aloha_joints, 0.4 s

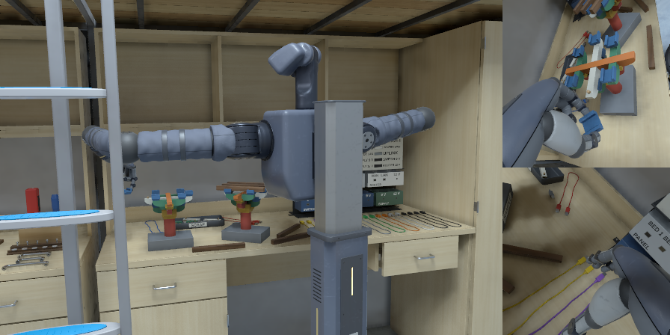R joints 15 101 -35 128 88 -35 23, 383 -325 157, -18 21 -96, 96 26 -12, 96, tips 15 -12 123, 21 106 124, 4 106 125, -13 107 122, -28 104 102. L joints 82 77 -76 70 122 -87 -78, 487 495 242, 1 0 -100, -31 95 0, 15, tips 15 -25 124, 15 -67 126, 6 -43 69, -10 -41 61, -21 -40 55. Torso joints 677. Base. Camera -1040 752 478, 89 -45 -11, -45 -89 -2
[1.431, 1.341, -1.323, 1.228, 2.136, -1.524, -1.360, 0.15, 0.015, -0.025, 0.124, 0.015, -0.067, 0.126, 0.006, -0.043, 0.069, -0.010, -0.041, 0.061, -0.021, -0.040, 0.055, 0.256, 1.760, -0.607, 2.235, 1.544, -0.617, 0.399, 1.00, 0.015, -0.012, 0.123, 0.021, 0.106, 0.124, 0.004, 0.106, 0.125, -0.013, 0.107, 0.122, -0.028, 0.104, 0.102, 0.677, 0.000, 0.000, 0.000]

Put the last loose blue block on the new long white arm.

[1.443, 1.390, -1.302, 1.355, 2.097, -1.413, -1.121, 0.00, 0.016, -0.030, 0.123, 0.016, -0.062, 0.124, 0.006, -0.043, 0.070, -0.010, -0.041, 0.062, -0.021, -0.040, 0.055, 0.256, 1.761, -0.608, 2.234, 1.545, -0.617, 0.398, 1.00, 0.015, -0.012, 0.123, 0.021, 0.106, 0.124, 0.004, 0.106, 0.125, -0.013, 0.107, 0.122, -0.028, 0.104, 0.102, 0.677, 0.000, 0.000, 0.000]
